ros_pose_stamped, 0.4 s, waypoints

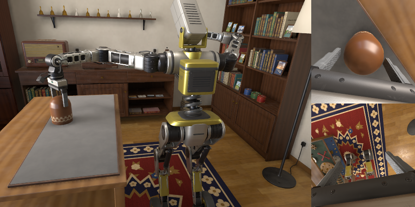R 383 -127 252, 0 0 -100, 0 -100 0, 110. L 22 698 123, 0 0 -100, 79 61 0, 110. Camera -1054 415 519, 91 -19 -36, -19 -98 3
right_pose: {position: {x: 0.3827, y: -0.1273, z: 0.2517}, orientation: {x: 1.000, y: 0.000, z: 0.000, w: 0.000}}
right_gripper: {position: 0.1100}
left_pose: {position: {x: 0.0224, y: 0.6981, z: 0.1228}, orientation: {x: -0.442, y: -0.897, z: 0.001, w: 0.001}}
left_gripper: {position: 0.1100}

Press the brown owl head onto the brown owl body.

right_pose: {position: {x: 0.3827, y: -0.1274, z: 0.2517}, orientation: {x: 1.000, y: 0.000, z: 0.000, w: 0.000}}
left_pose: {position: {x: 0.0247, y: 0.6634, z: 0.1874}, orientation: {x: -0.442, y: -0.897, z: 0.001, w: 0.001}}
